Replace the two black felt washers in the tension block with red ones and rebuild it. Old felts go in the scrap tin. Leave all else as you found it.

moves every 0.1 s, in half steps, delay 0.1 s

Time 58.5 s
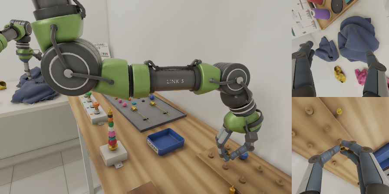C524 R561589351491600501401490511000t500492644i512511647m488506646e465520338 L338565506495583556491555417126t500575645i512426647m488426647e348518403

R501526499
R500522497t500507497i500490496m500496499
R500516497
R499514499
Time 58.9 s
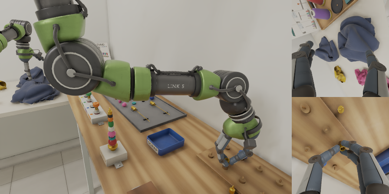C524 R562593351491600501401491511000t500491644i512511647m488506646e466519338 L338565506495583556491555417126t500575645i512426647m488426647e348518403

R499508499
hold
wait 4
R496500499
hold
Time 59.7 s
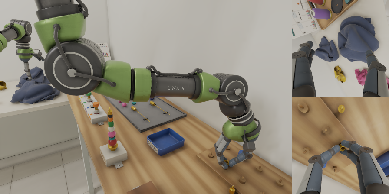C524 R562594351491600501401491511000t500491644i512511647m488506646e466519338 L338565506495583556491555417126t500575645i512426647m488426647e348518403

hold
hold
Rt500506498i500492497m500497499
R499500499t500502499i500497499m500499499
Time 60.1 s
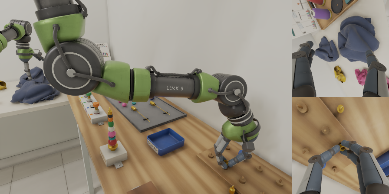C524 R561594351491600501401491511000t500491644i512511647m488506646e466519338 L338565506495583556491555417126t500575645i512426647m488426647e348518403

Rt500499500i500501500m500501500
R499498499t500498500i500502500m500502500
R499490499t500497500i500503500m500504500
R499484499t500496500i500504500m500505500
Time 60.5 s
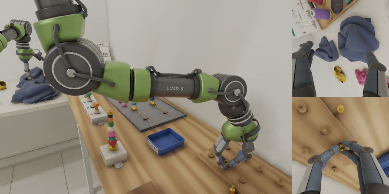C524 R561594351491600501401491511004t500489645i512513647m488507646e466520338 L338565506495583556491555417126t500575645i512426647m488426647e348518403

R499474499t500491500i500510499m500515500
R497466500t500492500i500510499m500516500
R482460511500496500500t500493501i500506500m500512501
R463462526500494500500i500501500m500503501
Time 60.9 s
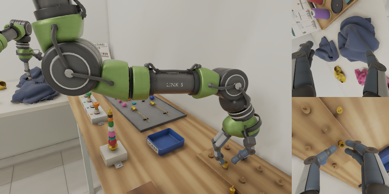C524 R561589351491600501401491511025t500480645i512523646m488522646e464520338 L338565506495583556491555417126t500575645i512426647m488426647e348518403

R433470547500490500500i500498500
R410476564500486500500
R393484574500482500500
R388486577501482501500
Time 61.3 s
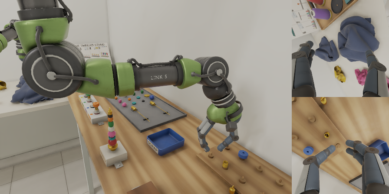C524 R547584361491600500400491503025t500479646i512521646m488521647e452521336 L338565506495583556491555417126t500575645i512426647m488426647e348518403

R388488577501482501500
R389488578501482501500
R389488578501482501500
R389488578501482501500
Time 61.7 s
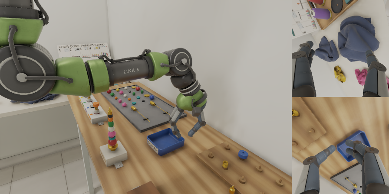C524 R528582375491600499401491492025t500479646i512521646m488521647e441520330 L338565506495583556491555417126t500575645i512426647m488426647e348518403

R389488578501482501500
R388488580501482501500
R390488581501482501500
R388488580501482501500
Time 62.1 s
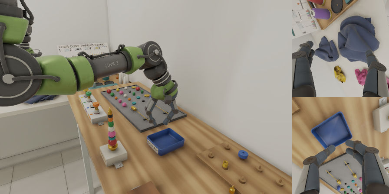C524 R508580389492600498402491481025t500479646i512521646m488521647e439519322 L338565506495583556491555417126t500575645i512426647m488426647e348518403

R391488580501482501500
R389488578501482501500
R390488581501482501500
R390486581501482501500
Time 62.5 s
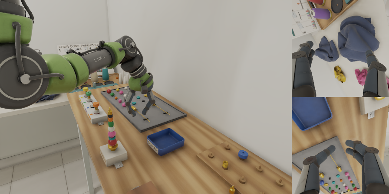C524 R489578403492600497405492470025t500479646i512521646m488521647e445519319 L338565506495583556491555417126t500575645i512426647m488426647e348518403

R390486581500482503500
R388488580500482503500
R387490581500482503500
R387490581503482503500
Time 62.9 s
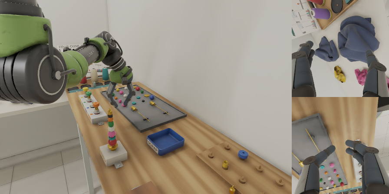C524 R470576417493600496409492460025t500479646i512521646m488521647e450520326 L338565506495583556491555417126t500575645i512426647m488426647e348518403

R388490580501482501500
R390490581500482503500
R391494580500482503500
R395500575500484503500
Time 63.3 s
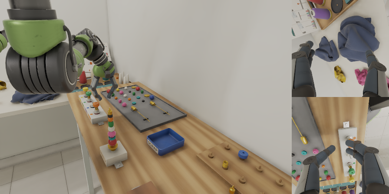C524 R450575431493600495413491451025t500479646i512521646m488521647e451521339 L338565506495583556491555417126t500575645i512426647m488426647e348518403

R414520560501486501500
R438540542501490501500
R469562520
R489570506
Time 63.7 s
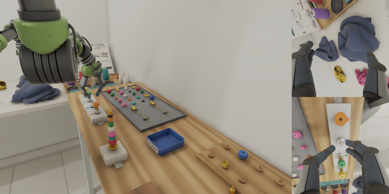C524 R438581440493600495417491445025t500479646i512521646m488521647e448520349 L338566506495583556491555417126t500575645i512426647m488426647e348518403

R499560499
R501540499
R501520499
hold
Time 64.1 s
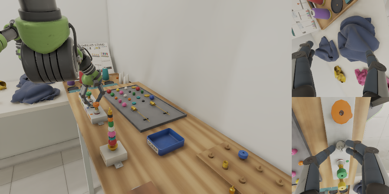C524 R437589440492600495417491445025t500479646i512521646m488521647e448520350 L338565506495583556491555417126t500575645i512426647m488426647e348518403

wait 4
R503498497
hold
hold
hold
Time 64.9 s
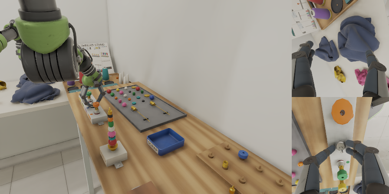C524 R438589440492600495417491445025t500479646i512521646m488521647e448520350 L338565506495583556491555417126t500575645i512426647m488426647e348518403

Rt500505500i500496500m500495500
hold
Rt500506500i500496500m500495500
Rt500505500i500495500m500494500
hold
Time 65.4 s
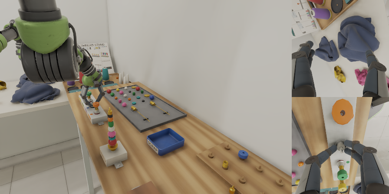C524 R438589440492600495417491445015t500484646i512516646m488515647e448520350 L338565506495583556491555417126t500575645i512426647m488426647e348518403

Rt500502499i500498500m500499499
Rt500505498i500499499m500497498
Rt500508496i500496498m500495497
Rt500511496i500494498m500493498
